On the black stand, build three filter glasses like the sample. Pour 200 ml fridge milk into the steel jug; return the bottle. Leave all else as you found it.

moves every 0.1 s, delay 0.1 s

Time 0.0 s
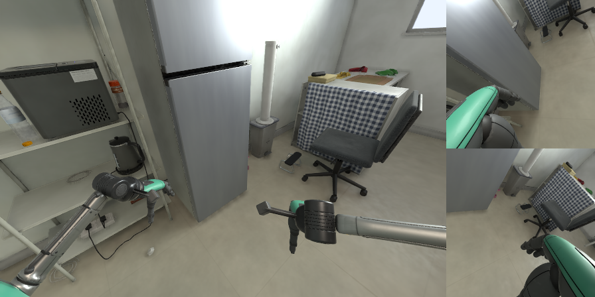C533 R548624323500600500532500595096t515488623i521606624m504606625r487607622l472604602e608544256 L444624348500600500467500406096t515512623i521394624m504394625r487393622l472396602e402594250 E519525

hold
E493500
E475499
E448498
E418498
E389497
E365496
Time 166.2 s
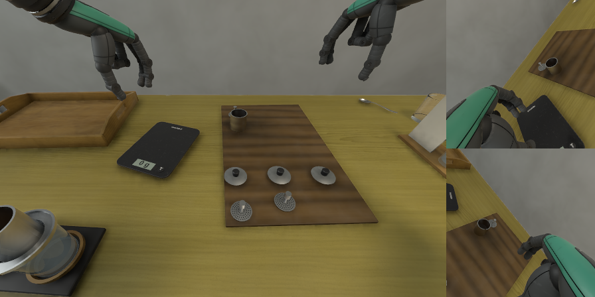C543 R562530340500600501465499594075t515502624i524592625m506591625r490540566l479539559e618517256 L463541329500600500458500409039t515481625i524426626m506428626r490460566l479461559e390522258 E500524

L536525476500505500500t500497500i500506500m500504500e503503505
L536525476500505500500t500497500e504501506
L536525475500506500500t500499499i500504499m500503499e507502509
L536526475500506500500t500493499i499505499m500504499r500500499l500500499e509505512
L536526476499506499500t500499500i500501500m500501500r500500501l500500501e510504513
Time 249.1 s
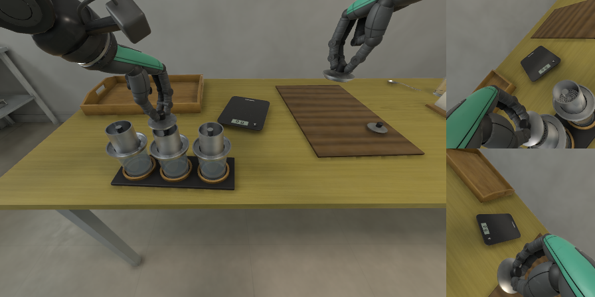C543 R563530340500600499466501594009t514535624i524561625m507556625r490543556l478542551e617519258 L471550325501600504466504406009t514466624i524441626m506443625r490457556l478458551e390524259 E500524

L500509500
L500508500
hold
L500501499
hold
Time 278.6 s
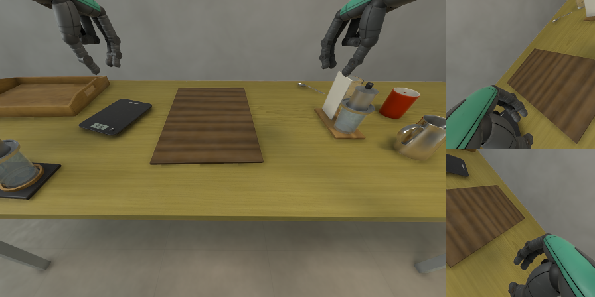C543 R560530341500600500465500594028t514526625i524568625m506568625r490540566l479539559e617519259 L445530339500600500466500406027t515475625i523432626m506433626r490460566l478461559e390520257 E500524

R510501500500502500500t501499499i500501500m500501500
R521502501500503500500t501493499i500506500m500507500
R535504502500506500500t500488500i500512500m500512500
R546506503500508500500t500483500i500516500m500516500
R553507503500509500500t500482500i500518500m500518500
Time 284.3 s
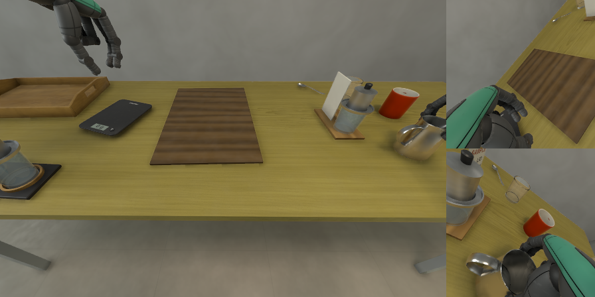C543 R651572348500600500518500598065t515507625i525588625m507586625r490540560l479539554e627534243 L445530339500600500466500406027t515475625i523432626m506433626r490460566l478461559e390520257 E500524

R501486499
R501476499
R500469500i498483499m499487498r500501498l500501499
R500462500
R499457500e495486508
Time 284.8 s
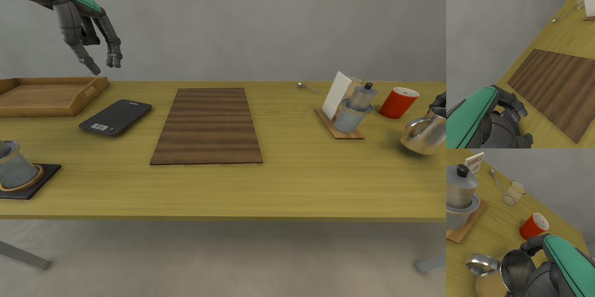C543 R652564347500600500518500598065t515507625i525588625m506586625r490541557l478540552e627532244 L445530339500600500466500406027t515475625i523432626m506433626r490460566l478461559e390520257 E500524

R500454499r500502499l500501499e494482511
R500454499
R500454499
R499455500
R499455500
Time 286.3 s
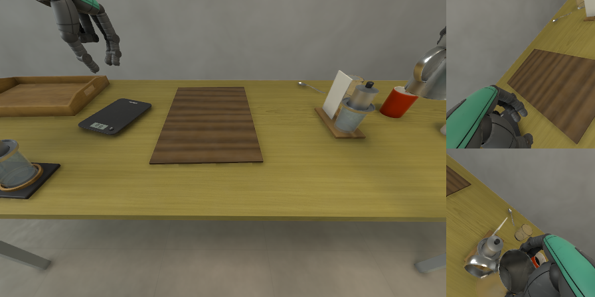C543 R616522345500600500497500600064t515508625i524588625m505585625r490543556l478542551e622520250 L445529339500600500466500406027t515475625i523432626m506433626r490460566l478461559e390520257 E500524

R447506496500491501500
R447506496500491501500e498500504
R447506496500490500500e497498505
R447505496500490500500e495497508
R448507496499491500500e493499511
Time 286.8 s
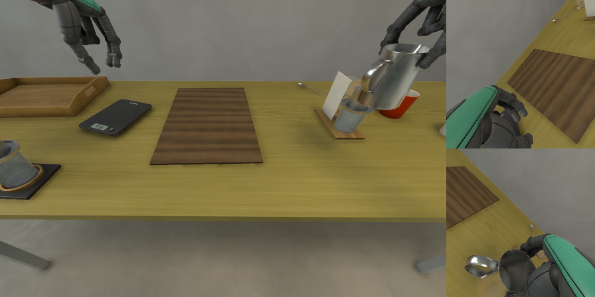C543 R587527343501600501480500598064t515508625i524588625m505585625r490543556l478542551e621521253 L445530339500600500466500406027t515475625i523432626m506433626r490460566l478461559e390520257 E500524

R449506497500492501500e492499513
R452505497500492501500e492498512
R463503496500493500500
R475501497500495500500
R488500498
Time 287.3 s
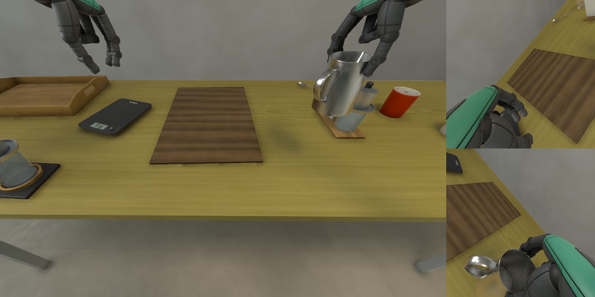C543 R565529341501600500467500594064t515508625i524588625m505585625r490543556l478542551e618519257 L445530339500600500466500406027t515475625i523432626m506433626r490460566l478461559e390520257 E500524

hold
hold
hold
R500499500
Rt501529496i498482499m501489498 B501502500
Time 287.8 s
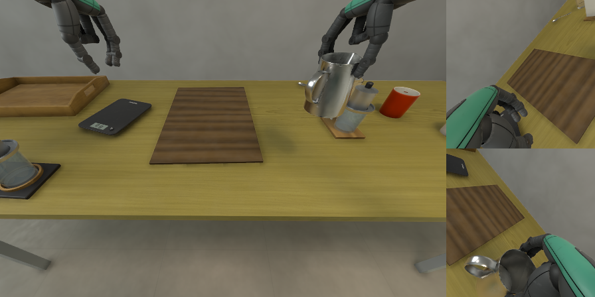C543 R562529340500600500465500594064t515508625i524588625m505585625r490543556l478542551e617519258 L445530339500600500466500406027t515475625i523432626m506433626r490460566l478461559e390520257 E500524

B503509500
B506518500
R497498500500500500500 B509527500
B512536500
B515544499
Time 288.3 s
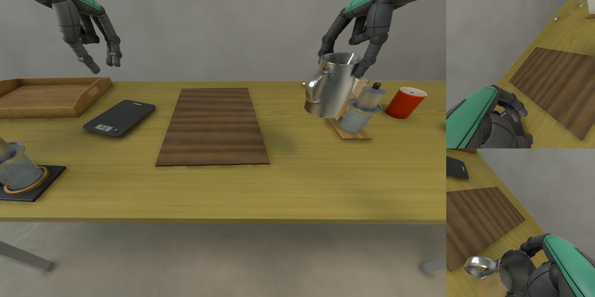C543 R562529341500600500465500594064t514508625i524588626m506585625r490543556l478542551e616519258 L445529339500600500466500406027t515475625i523432626m506433626r490460566l478461559e389520258 E500524

R498499500 B517551499
B519556499
B520560500
B521563499
B522566499
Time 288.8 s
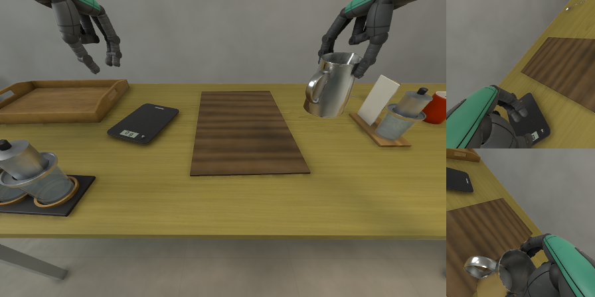C543 R562529340500600500465500594064t514508625i524588626m506585625r490543556l478542551e614519259 L445530339500600500466500406027t515475625i523432626m506433626r490460566l478461559e386520258 E500524

B522566499
B522565500
B521562500
B520559499
B518553499
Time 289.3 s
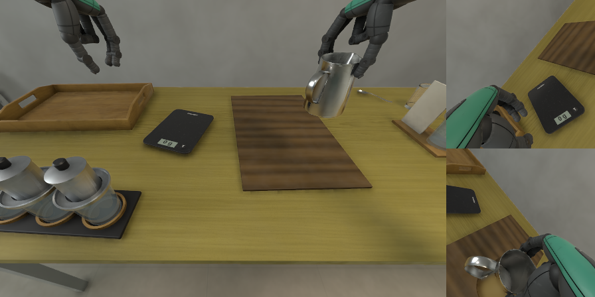C543 R562529340500600500465500594064t514508625i524588626m506585625r490543556l478542551e614519259 L445530339500600500466500406027t515475625i523432626m506433626r490460566l478461559e387520258 E500524

Rt503529496i497482499 B516547500
B513540500
B510532499
B508523499
B505514500
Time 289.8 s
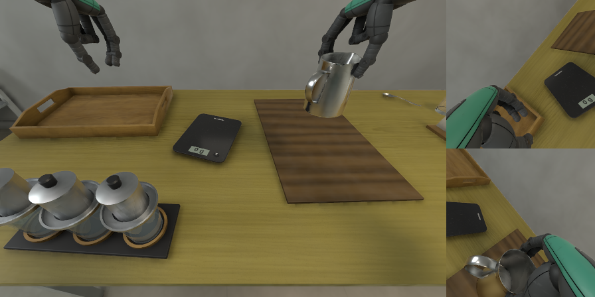C543 R562529340500600500465500594064t515508625i524588625m506585625r490543556l478542551e617519258 L445530339500600500466500406027t515475625i523432626m506433626r490460566l478461559e390520257 E500524

hold
hold
hold
hold
hold
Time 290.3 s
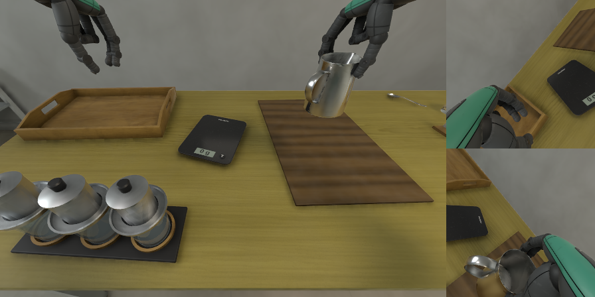C543 R562529341500600500465500594064t515508625i524588625m506585625r490543556l478542551e617519258 L445529339500600500466500406027t515475625i523432626m506433626r490460566l478461559e390520257 E500524

hold
hold
hold
R493501502
R483504505
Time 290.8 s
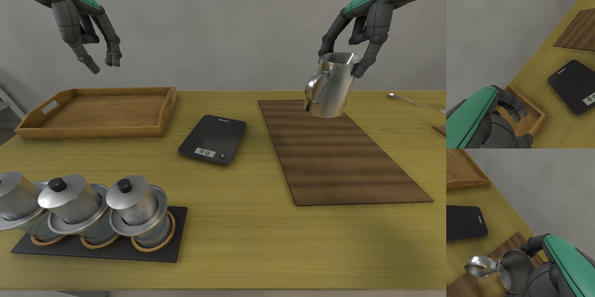C543 R562529340500600500465500594064t515508625i524588625m506585625r490543556l478542551e617519258 L445530339500600500466500406027t515475625i523432626m506433626r490460566l478461559e390520257 E500524

R472508509
R464511513500500501500
R458513515
R455514515501500501500e478497521
R454514515501500501500
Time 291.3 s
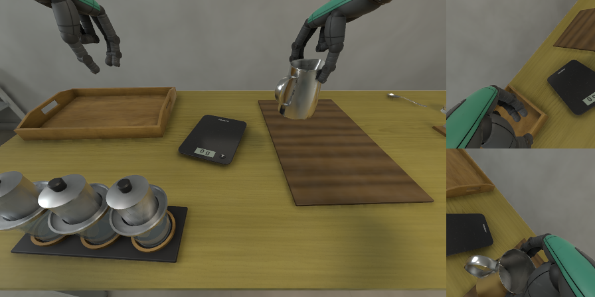C543 R546535346499600499465500594064t515508625i524588625m506585625r490543556l478542551e610519267 L445530339500600500466500406027t515475625i523432626m506433626r490460566l478461559e390520257 E500524

R455513515501500501500
R454514515501500501500
R454514515501500502500
R454514515e466500519
R455514515e464498517
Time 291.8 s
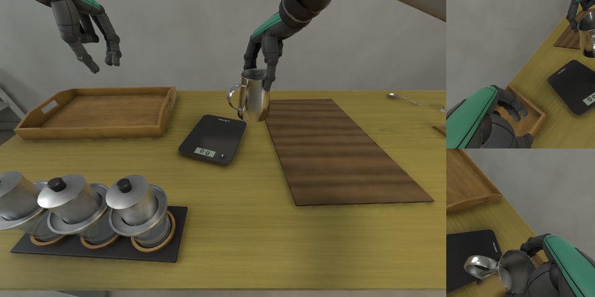C543 R519544355497600500465499594064t515508625i524588625m506585625r490543556l478542551e591519280 L445529339500600500466500406027t515475625i523432626m506433626r490460566l478461559e390520257 E500524

R456513514501501501500
R459515514
R470520511501500501500
R483525506
R494526502
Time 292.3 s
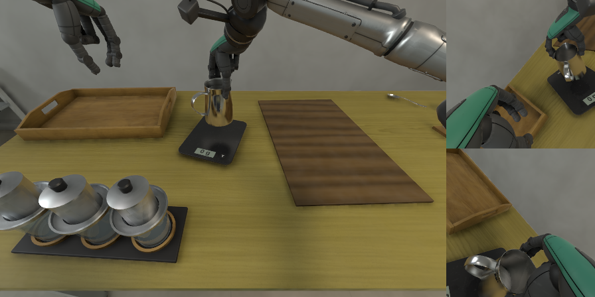C543 R499554362496600501465498594064t515508625i524588625m506585625r490543556l478542551e576523286 L445530339500600500466500406027t515475625i523432626m506433626r490460566l478461559e390520257 E500524

R499524500
R501519499
R501511499e503503500
R501507500e502500500
R500506500t501529496
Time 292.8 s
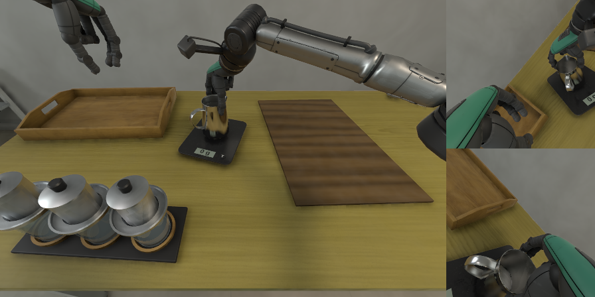C543 R498564362496600501466497594064t515508625i524588625m506585625r490543556l478542551e577526287 L445530339500600500466500406027t515475625i523432626m506433626r490460566l478461559e390520257 E500524

R500507499
R500506499
R500503499
hold
hold
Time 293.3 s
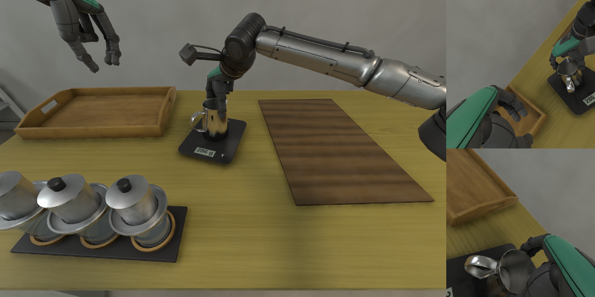C543 R498566362495600501466497594064t514508625i524588625m506585625r490543556l478542551e577527287 L445529339500600500466500406027t515475625i523432626m506433626r490460566l478461559e390520257 E500524

R500501500
R500502500t502522498i498487500m501491499
Rt501507500i499495500m500497500
Rt500499500i500501500m500501500
Rt500499500i500501500m500501500
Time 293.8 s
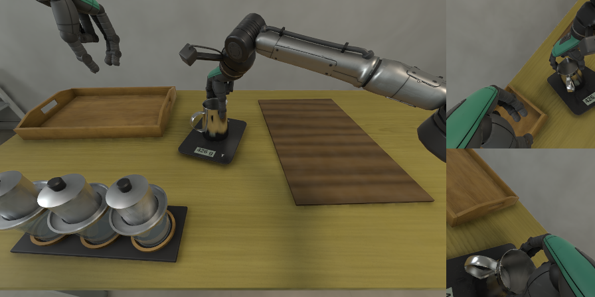C543 R498567362495600501466497594065t514507625i524589625m506586626r490543556l478542551e577527287 L445529339500600500466500406027t515475625i523432626m506433626r490460566l478461559e390520257 E500524

Rt500498500i500502500m500502500
Rt500498500i500502500m500502500
Rt500494500i500505500m500507500r500499501l500499501
Rt501489500i500510500m500512500r500499502
Rt501490500i500507501r500498506l501498505
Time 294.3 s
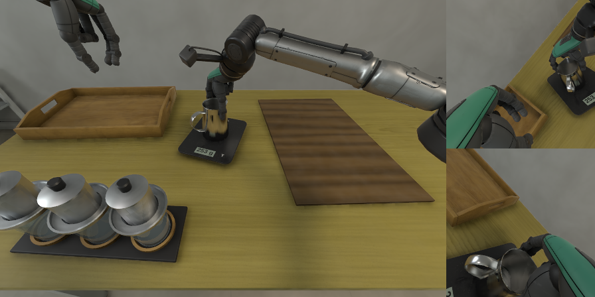C543 R498567362496600501465497594076t514502625i524594626m506591626r490543556l478541551e577527287 L445529339500600500466500406027t515475625i523432626m506433626r490460566l478461559e390520257 E500524

Ri500504500m501507500r500499504l501499504
R500498499r500497504
R500492499r500499505l500500505
R501484499i500503499
R501476499i500504498
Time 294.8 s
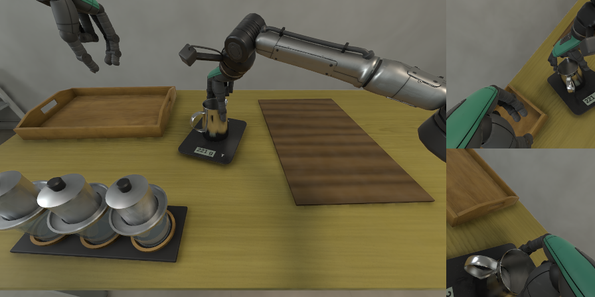C543 R498565362495600501466497594090t515494625i524596627m507601626r490540563l478539557e577526286 L445529339500600500466500406027t515475625i523432626m506433626r490460566l478461559e390520257 E500524

R504471498r500500502
R517470493
R532473488e528487489
R543476485500500499500
R547479483
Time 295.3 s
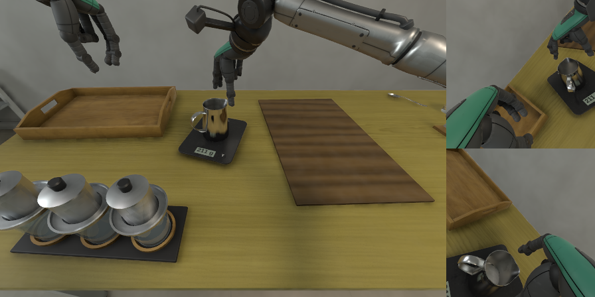C543 R508551359496600502466497594090t515494625i523596627m507601626r490540566l478540560e587520282 L445530339500600500466500406027t515475625i523432626m506433626r490460566l478461559e390520257 E500524

R547481482499500499500
R547481482
R547481482499500499500e532497478
R548481482499500498500e529495477
R548480483e527496476
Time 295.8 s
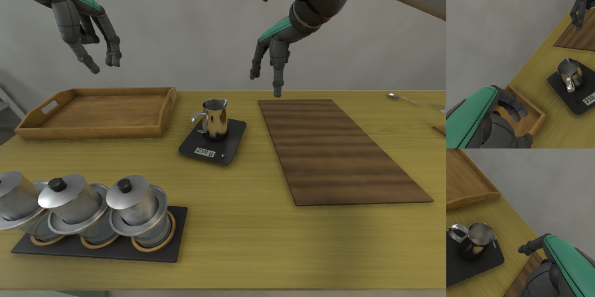C543 R533541350497600502466498594090t515494625i523596627m507601626r490540566l478540560e605519271 L445530339500600500466500406027t515475625i523432626m506433626r490460566l478461559e390520257 E500524

R547481483499499499500
R545481483499499499500
R542482484499500499500
R533486488
R523491492499500499500
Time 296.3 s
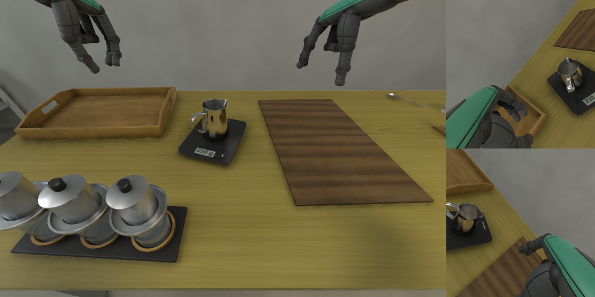C543 R557531341499600501465499594090t515494625i523596627m507601626r490540566l478540560e616520259 L445530339500600500466500406027t515475625i523432626m506433626r490460566l478461559e390520257 E500524

R512495496
hold
hold
hold
B498498503
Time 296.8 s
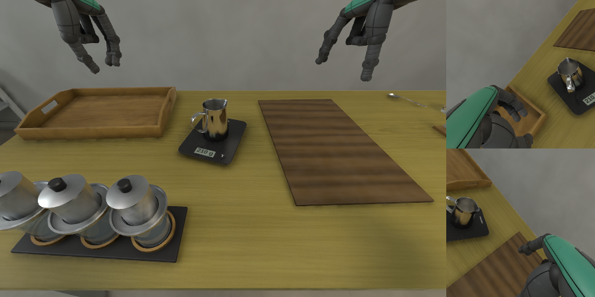C543 R561529340500600500465500594090t515494625i523596627m507601626r490540566l478540560e617520258 L445530339500600500466500406027t515475625i523432626m506433626r490460566l478461559e390520257 E500524

B492493510
B483485520
B473478530
B466471538
B462466545
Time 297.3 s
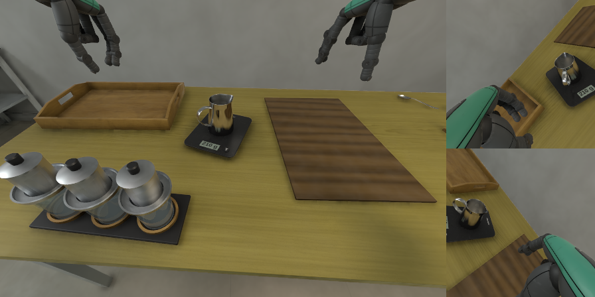C543 R561529340500600500465500594090t515494625i523596627m507601626r490540566l478540560e617520258 L445530339500600500466500406027t515475625i523432626m506433626r490460566l478461559e390520257 E500524

B459463549
B458463550
B459464548
B463466545
B467470539
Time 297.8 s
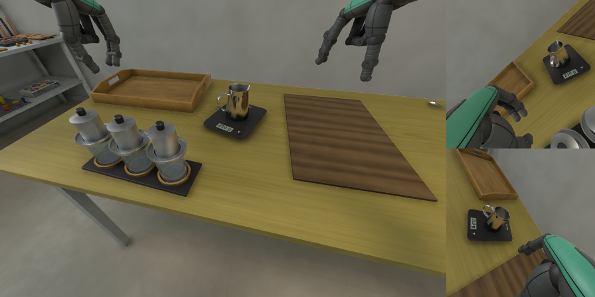C543 R561529340500600500465500594090t515494625i523596627m507601626r490540566l478540560e617520259 L445529339500600500466500406027t515475625i523432626m506433626r490460566l478461559e390520258 E500524

B474477531
B482485521
B491493511
B495497508
B493497515
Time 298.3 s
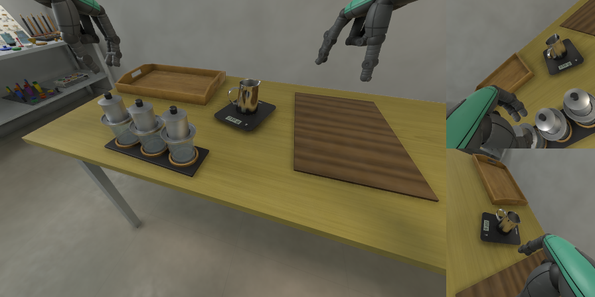C543 R561529340500600500465500594090t515494625i523596627m507601626r490540566l478540560e617520258 L445530339500600500466500406027t515475625i523432626m506433626r490460566l478461559e390520257 E500524

B486493530
B479489544
B473485555
B470483564
B467481571
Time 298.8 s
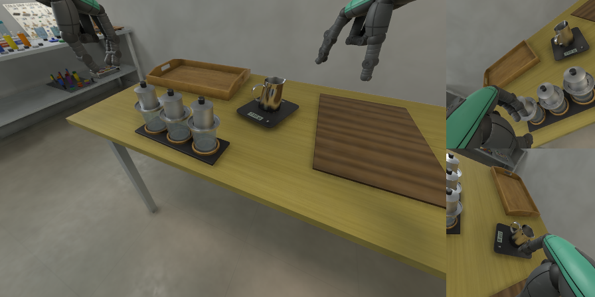C543 R561529340500600500465500594090t515494625i523596627m507601626r490540566l478540560e617520258 L445529339500600500466500406027t515475625i523432626m506433626r490460566l478461559e390520257 E500524

B466480574
B466480574
B467481572
B469483567
B473485558
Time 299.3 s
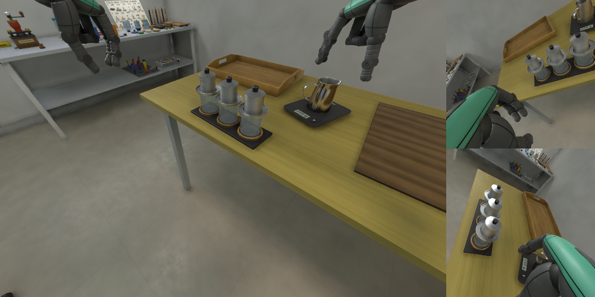C543 R561529340500600500465500594090t515494625i523596627m507601626r490540566l478540560e617520258 L445529339500600500466500406027t515475625i523432626m506433626r490460566l478461559e390520258 E500524

B478488547
B484492534
B491495520
B496498509
B494501511
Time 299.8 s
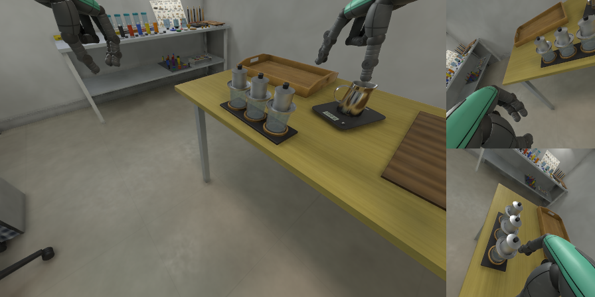C543 R561529340500600500465500594090t515494625i523597627m507601626r490540566l478540560e617520258 L445529339500600500466500406027t515475625i523432626m506433626r490460566l478461559e390520258 E500524

B488502523
B479501539
B472501551
B467502561
B463502568
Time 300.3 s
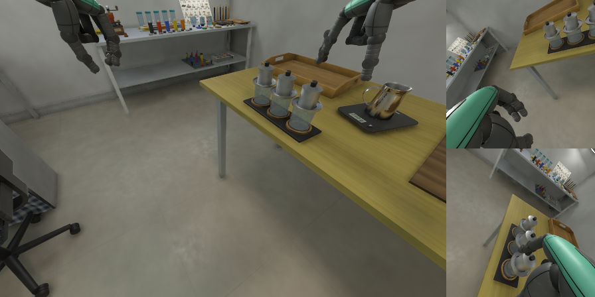C543 R561529340500600500465500594090t515494625i523597627m507601626r490540566l478540560e619520257 L445529339500600500466500406027t515475625i523432626m506433626r490460566l478461559e392520262 E500524

B461501573
B460501575
B461501574
B463501569
B467501561
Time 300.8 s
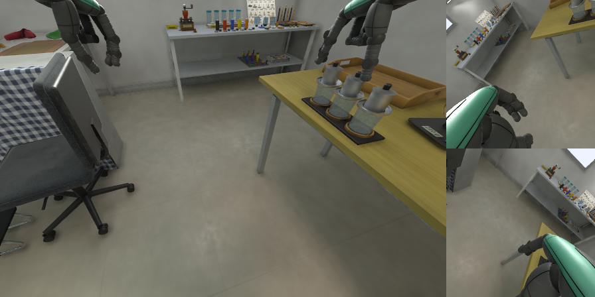C543 R561529340500600500465500594090t515494625i523597627m507601626r490540566l478540560e618520258 L445529339500600500466500406027t515475625i523432626m506433626r490460566l478461559e390520258 E500524

B473501551
B480501540
B487501526
B494501512
B496503509
